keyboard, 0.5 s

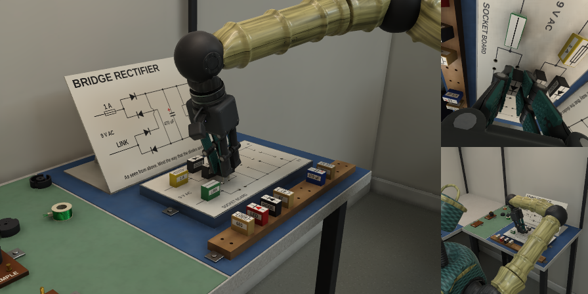R 16 363 851, 21 94 25, -77 0 64, 17. Camera 410, 1 36 93, 100 -2 0

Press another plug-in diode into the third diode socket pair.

> d1 f10 w1 x17
